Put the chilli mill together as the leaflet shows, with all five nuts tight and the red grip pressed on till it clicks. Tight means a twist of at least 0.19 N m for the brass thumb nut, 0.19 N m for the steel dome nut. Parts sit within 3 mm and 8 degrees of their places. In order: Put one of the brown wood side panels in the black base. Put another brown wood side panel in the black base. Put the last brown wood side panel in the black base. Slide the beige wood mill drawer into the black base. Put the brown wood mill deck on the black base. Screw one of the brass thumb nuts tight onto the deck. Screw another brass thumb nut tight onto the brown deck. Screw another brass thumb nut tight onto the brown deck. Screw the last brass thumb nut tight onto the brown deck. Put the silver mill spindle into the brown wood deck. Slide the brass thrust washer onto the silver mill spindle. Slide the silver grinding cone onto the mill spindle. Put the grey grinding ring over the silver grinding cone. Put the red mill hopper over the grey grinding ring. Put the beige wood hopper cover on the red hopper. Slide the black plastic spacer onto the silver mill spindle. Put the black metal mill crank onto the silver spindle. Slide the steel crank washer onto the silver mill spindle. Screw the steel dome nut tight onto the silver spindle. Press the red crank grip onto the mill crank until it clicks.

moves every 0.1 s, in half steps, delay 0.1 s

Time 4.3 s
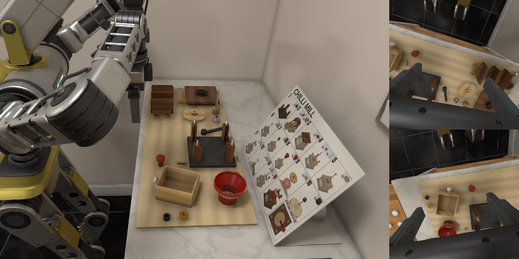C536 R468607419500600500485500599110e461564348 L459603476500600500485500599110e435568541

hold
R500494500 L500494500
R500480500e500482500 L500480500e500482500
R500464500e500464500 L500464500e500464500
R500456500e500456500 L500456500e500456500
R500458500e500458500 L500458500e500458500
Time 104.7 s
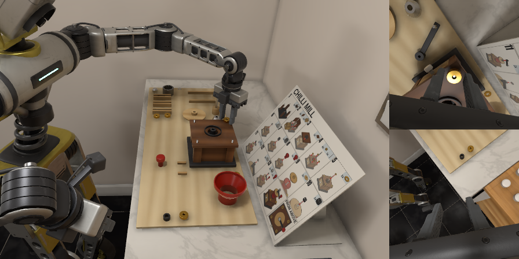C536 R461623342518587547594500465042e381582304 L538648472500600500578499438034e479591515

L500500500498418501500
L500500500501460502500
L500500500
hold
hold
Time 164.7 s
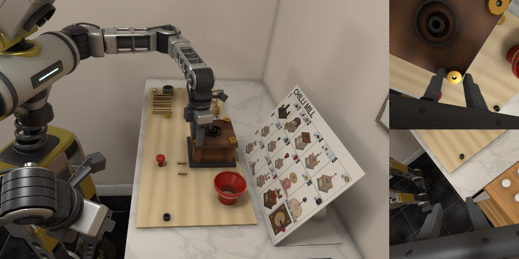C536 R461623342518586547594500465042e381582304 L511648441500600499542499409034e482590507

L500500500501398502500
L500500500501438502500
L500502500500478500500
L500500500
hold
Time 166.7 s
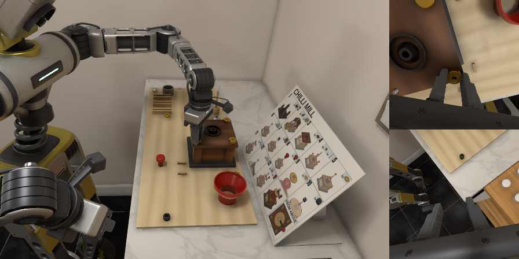C536 R462623342518587547594500465042e381582304 L511648441500600499447499415023e482590507

L499500498500610500500
L499500498500610500500
L499500498499610498500
L499500498499610498500
L499500498500610500500
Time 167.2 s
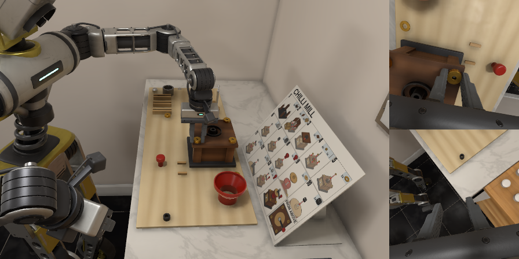C536 R462623342518587547594500465042e381583304 L511648441500600500400500504023e482589507

L499500498500610500500
L497500499500610500500
L497500499500610500500
L497500499498610501500e501492502
L497498499498610501500
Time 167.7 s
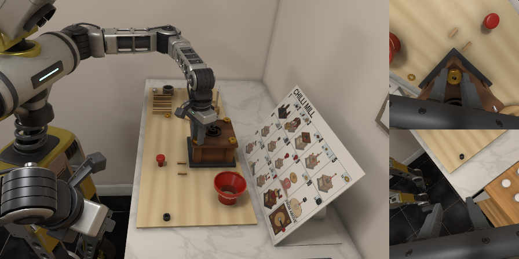C536 R462623342518587547594500465042e381583304 L511648441500600500444500583023e482590507

L497498499499610498500
L497498499499610498500
L497498499500610500500
L497498499500602500500
L497498499500564500500
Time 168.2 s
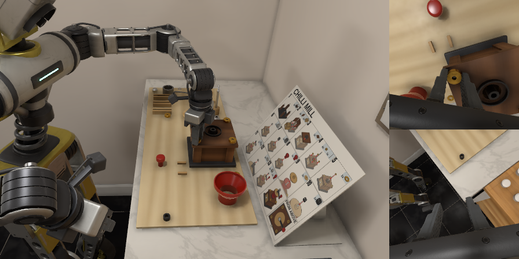C536 R462623342518587547594500465042e381583304 L511648441500600499552500586023e482589507

hold
L498498501500504500500
hold
hold
L498498501500498500510
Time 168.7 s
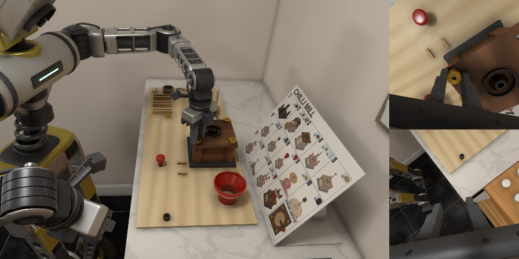C536 R462623342518587547594500465042e381583304 L511648441500600499567500574023e482589507

hold
hold
hold
L500500500500492500500
L500500500500456500500
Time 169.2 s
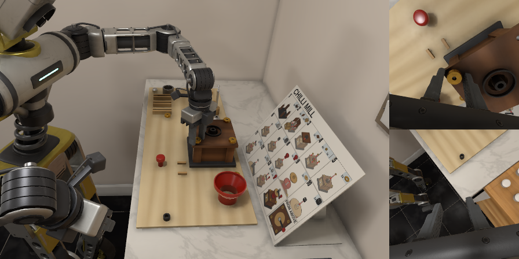C536 R461623342518587547594500465042e381583304 L511648441500600499567500574033e482589507

L500500500500416500500
L500500500501398502500
L500500500499394503500
L500500500500394500500e502492499
L500502500500394500500
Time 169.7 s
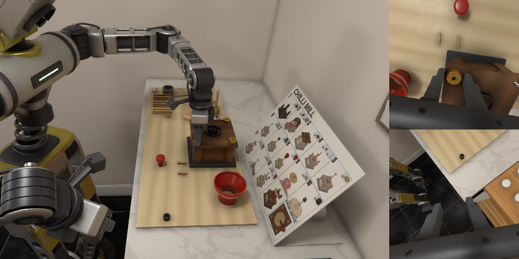C536 R461623342518586547594500465042e381583304 L511648441499600499500501600033e482590507

L499500498500394500500
L500500500501394502500
L500500500500394500500
L500500500500394500500
L500500500500394500500
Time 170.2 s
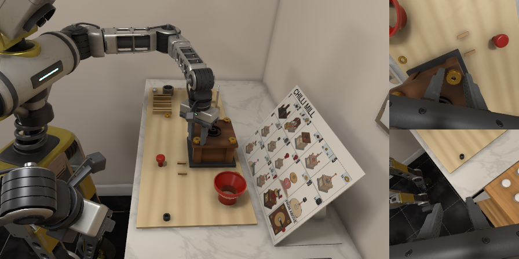C536 R461623342518587547594500465042e381583304 L511648441500600500411500545033e482589507

L500500500500396500500
L500500500500396500500
L500500500500394500500e502492499
L500500500500394500500
L500498500500394500500
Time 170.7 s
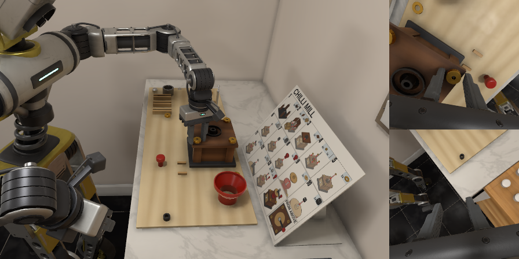C536 R461623342518587547594500465042e381583304 L511648441500600500414500449033e482589507

L500500500499394503500
L500502500499394503500
L500500500500394500500
L500500500502394499500
L500500500501394502500
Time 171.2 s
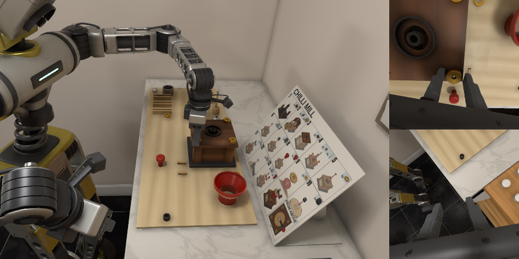C536 R461623342518587547594500465042e381583304 L511648441500600499498499400033e482589507

L500500500501396502500
L500500500500396500500e502492499
L500500500500402500500
L500498500500438500500
L500500500500478500500
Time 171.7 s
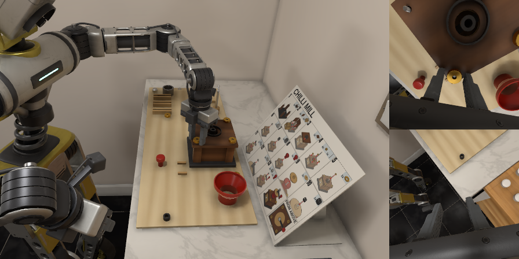C536 R461623342518586547594500465042e381583304 L511648441500600499579500439033e482589507

hold
hold
L500500500500500500479
hold
hold
hold
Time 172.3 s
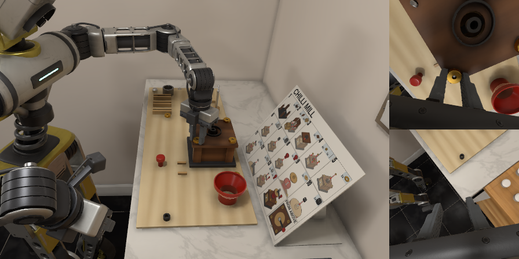C536 R461623342518587547594500465042e381583304 L511648441500600499582499442024e482589507

L500500500501508502500
L500500500500544500500
L500500500500582500500
L500500500500598500500
L500500500499602498500
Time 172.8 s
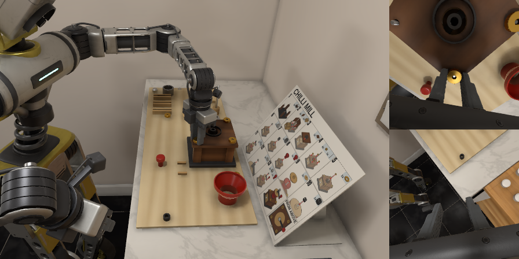C536 R461623342518587547594500465042e381583304 L511648441499600499559500419024e482589507

L500500500499604498500
L500500500499602498500
L500500500500602500500
L500500500500602500500
L500500500499602498500
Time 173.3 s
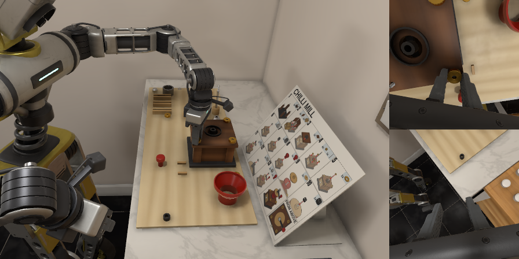C536 R461623342518587547594500465042e381583304 L511648441499600500458500409024e482590507

L499500498499604498500e502492499
L499500498500604500500
L499500498500602500500
L499500498500602500500
L499500498500602500500
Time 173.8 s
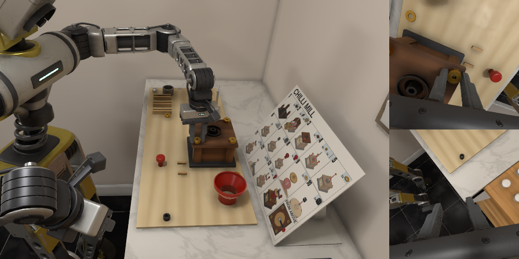C536 R462623342518587547594500465042e381583304 L511648441500600500401500484024e482589507

L499500498500602500500
L499500498500604500500
L499500498498604501500
L497500499498602501500
L497500499500602500500
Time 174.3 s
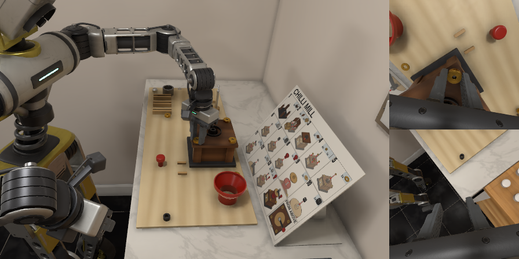C536 R462623342518587547594500465042e381583304 L511648441500600499432500573024e482590507

L497500499499604498500e502492499
L497500499500604500500
L500500500500602500500
L500500500500604500500
L500500500499598498500
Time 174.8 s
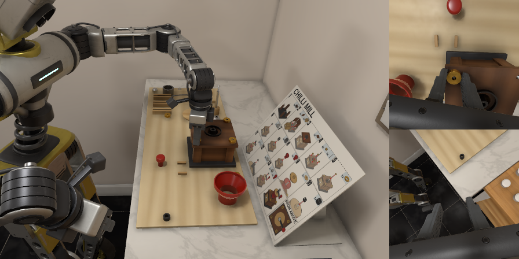C536 R461623342518587547594500465042e381583304 L511648441500600499521501598025e482589507

L500500500500560500500
L500500500500522500500
hold
hold
L499500498500516500500
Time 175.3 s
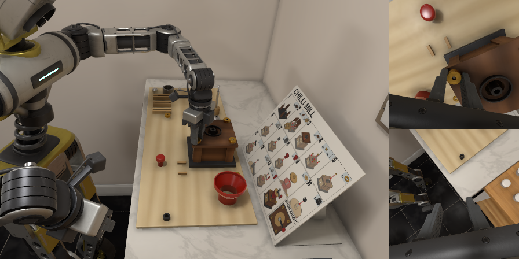C536 R461623342518587547594500465042e381583304 L511648441500600500555501584024e482589507

L499500498500528500500
L499500498500520500500
hold
hold
L499500498498502501513
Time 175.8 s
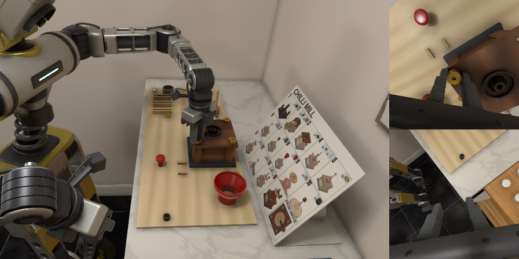C536 R462623342518587547594500465042e381583304 L511648441500600500565500576024e482589507

hold
L500500500500500500500
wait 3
L501488502
L500476504500496500500
L493468514500486500500
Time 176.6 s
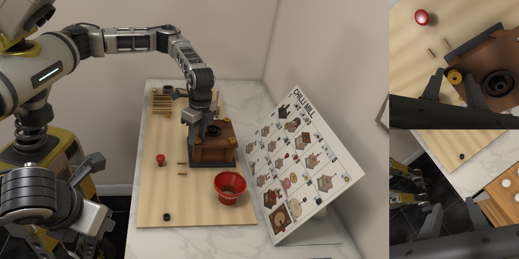C536 R461623342518587547594500465042e381583304 L511647441500600499566501576037e482589507

L487468530500472500500
L482472548500454500500
L476480562500440500500
L470492573500430500500
L468498579500426500500
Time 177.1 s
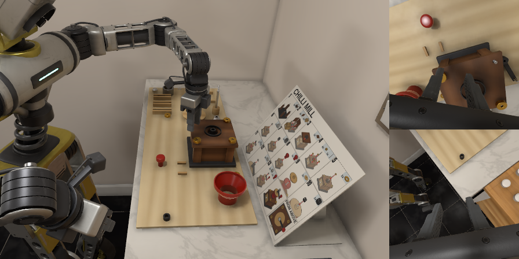C536 R461623342518586547594500465042e381583304 L508640449500600499543501590037e478586518

L466502580501424502500e453496570
L466504580501422502500
L467508581501422502500
L467516581501422502500
L467524581500422500500
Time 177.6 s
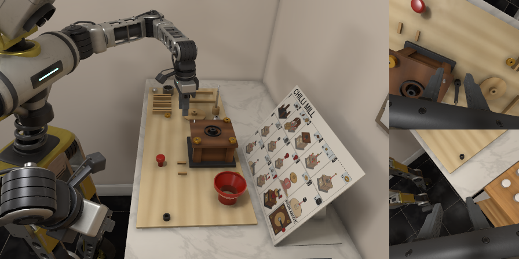C536 R461623342518586547594500465042e381582304 L498640473500600500465501594037e465586537

L467530581500422500500
L466536580501422502500
L466540580501424502500
L468542579500424500500
L469542576500426500500
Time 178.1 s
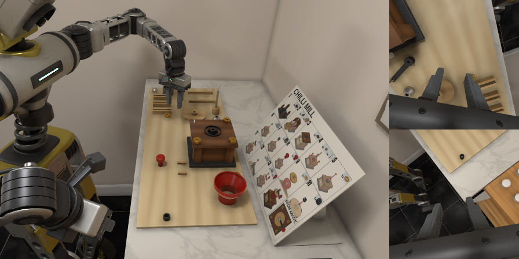C536 R461623342518586547594500465042e381582304 L489649495500600500411500546037e444589552

L473540565501438502500
L480536551501452502500
L488528532502470499500
L492520517502484499500
L496510506500494500500
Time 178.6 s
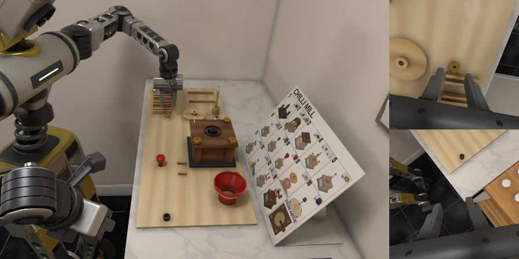C536 R461623342518586547594500465042e381582304 L482659511500600500400500495037e430589558

hold
hold
L500506500
L502516499
L502530499
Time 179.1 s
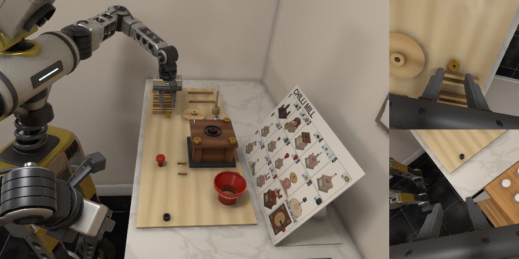C536 R461623342518586547594500465042e381582304 L482661512500600500400500492037e429589558

L499540498
L500540500
L500534500
L500524500
L500512500
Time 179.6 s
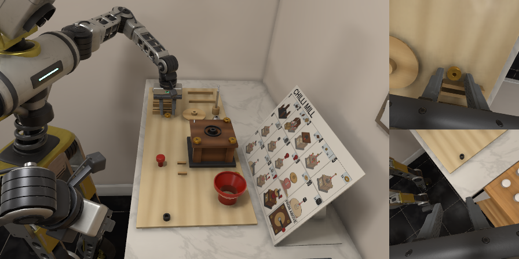C536 R461623342518587547594500465042e381582304 L482670512500600500400500492037e432590557

hold
L500502500
hold
hold
L500500500500500500463
hold
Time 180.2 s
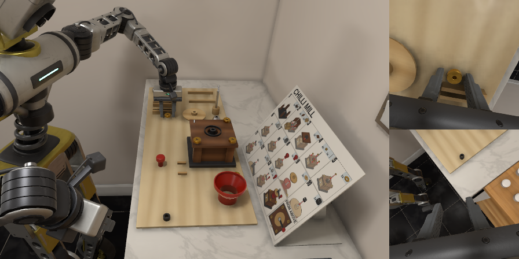C536 R461623342518587547594500465042e381582304 L482672512500600500400500492037e433590557

hold
hold
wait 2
L499492498
L501482497500498500500
L504470494500488500500
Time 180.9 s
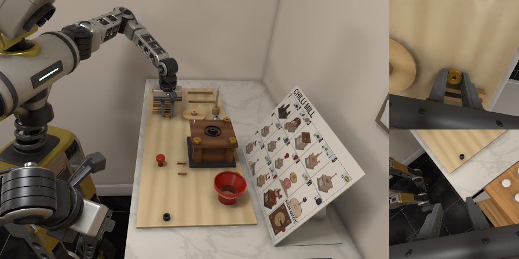C536 R462623342518587547594500465042e381582304 L482672512500600500400500492024e433590557

L508462488500476500500
L513460481500460500500
L518460472500444500500
L522464466500434500500
L523470463500430500500
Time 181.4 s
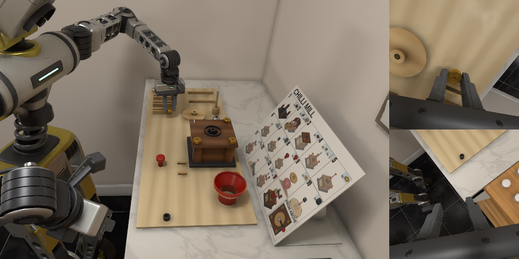C536 R461623342518587547594500465042e381582304 L485662507500600500407500463024e435590556

L525472464500428500500
L525472464500428500500e539496484
Re501494502 L523472463500428500500e540492482
L523472463499426498500e541496479
L524472462500426500500e539498480
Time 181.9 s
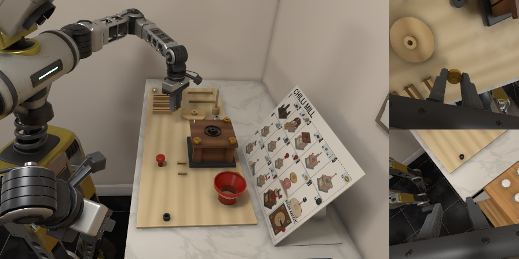C536 R462623342518587547594500465042e381582304 L491654497500600500451500413024e445589552

L524472462500428500500e540494477
L523472463500428500500e537494476
L523472463500426500500e535494475
L523472463500426500500e536490472
L524472462500426500500
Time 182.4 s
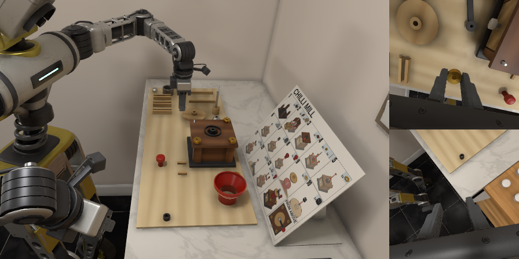C536 R461623342518587547594500465042e381582304 L497647488500600500512500401024e455588545

L523472465500426500500
L525472464499428498500
L523472463499428498500
L523474463500428500500
L522480468500434500500
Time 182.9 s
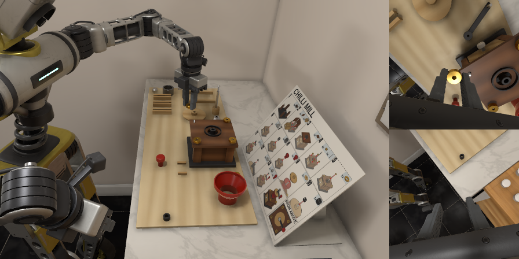C536 R461623342518587547594500465042e381582304 L504638477500600500577500437024e465586537

L520486471500442500500e522484472
L514498478500456500500e517492479
L509508485500472500500e511500486
L504514494500486500500
L500512500
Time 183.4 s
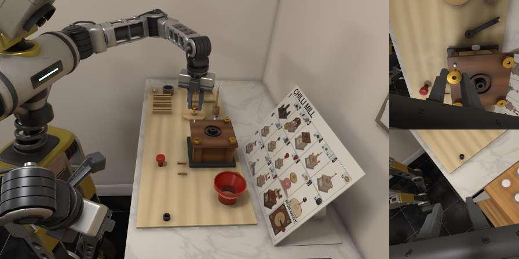C536 R462623342518586547594500465042e381582304 L509636470500600500598500479024e470584531

hold
L500502500
hold
hold
L500506500
L500514500
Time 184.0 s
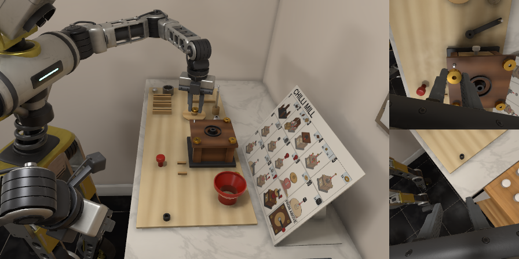C536 R461623342518587547594500465042e381582304 L509638470500600500598500481024e470584531

L498526501
L498532501
L501530502
L500524500
L500518500
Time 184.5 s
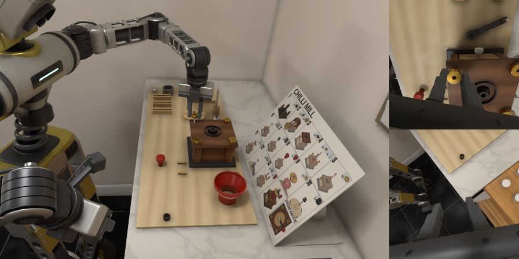C536 R461623342518587547594500465042e381582304 L508644470500600500598500481024e470587531

L500512500
L500508500
L500506500500506500500
L500504500500544500500
L500502500500584500500
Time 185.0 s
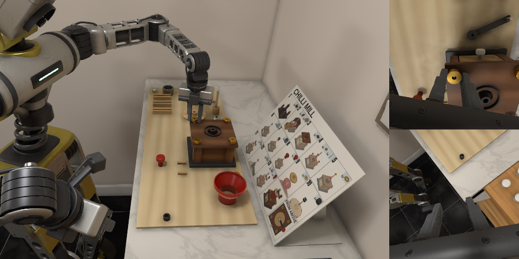C536 R461623342518586547594500465042e381582304 L509648470500600500598500481024e470588531

L500502500500604500500
L500502500500608500500
L500502500500608500500e501498502
L500502500500606500500
L500502500500606500500
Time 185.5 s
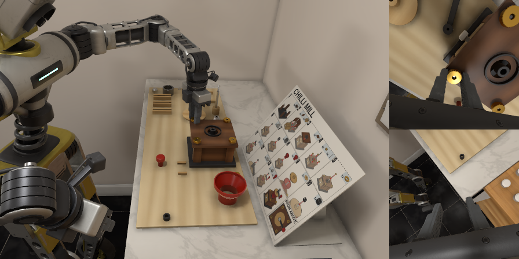C536 R461623342518586547594500465042e381582304 L509648470500600500543500410024e470588531

L500502500500606500500
L502502499500606500500e502496499
Re500504500 L502502499500606500500
L502502499500608500500
L501502497500608500500e502500499
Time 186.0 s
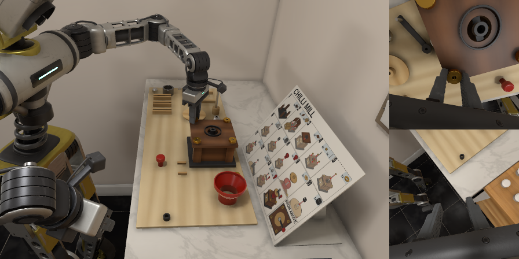C536 R461623342518587547594500465042e381582304 L509648470500600500447500415024e470588531

L501502497500606500500
L499502498500606500500
L499502498500606500500
L499502498500608500500e502498499
L499502498500608500500
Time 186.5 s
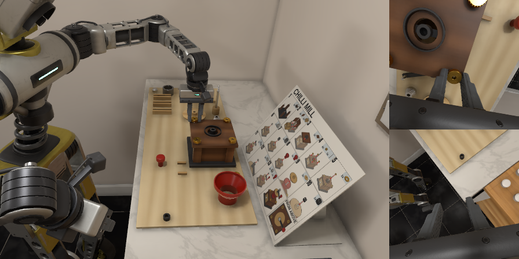C536 R462623342518587547594500465042e381582304 L509648470500600500400500500024e470588531

L499502498500606500500
L499502498500606500500
L499502498500606500500
Re498500501 L497502499501606502500e500496500
L497502499501608502500
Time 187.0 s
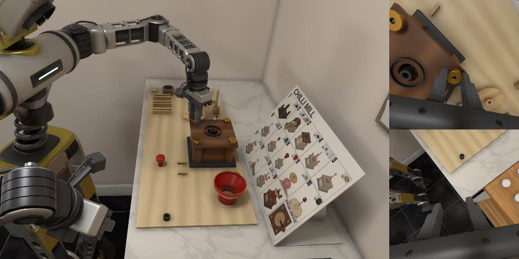C536 R461623342518587547594500465042e381582304 L509648470501600500447500585024e470589531

L497502499501608502500
L497502499501606502500
L497502499501606502500
L497502499501600502500e499498498
Re502506499 L498502501500562500500
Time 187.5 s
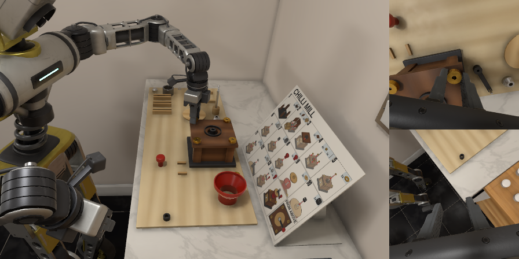C536 R462623342518586547594500465042e381582304 L509648470500600500544500590024e470589531

L498502501500522500500
hold
hold
L498504501501498502510
hold
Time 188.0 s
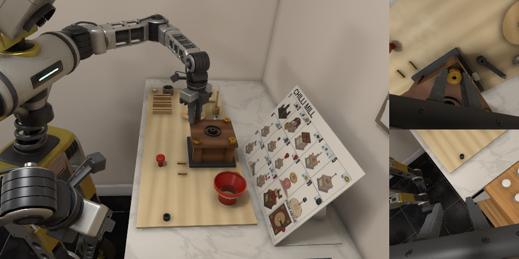C536 R461623342518587547594500465042e381582304 L509648470501600500567500574024e470588531

hold
hold
L500498500500494500500
L500498500500456500500
L500498500499416498500
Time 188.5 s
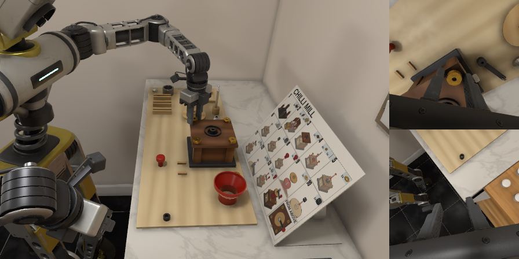C536 R461623342518587547594500465042e381582304 L509648470500600500566500575034e470588531

L500500500500400500500
L502500499500396500500e502498499
L502502499500394500500
L500500500500396500500
L498500501500396500500e501498502
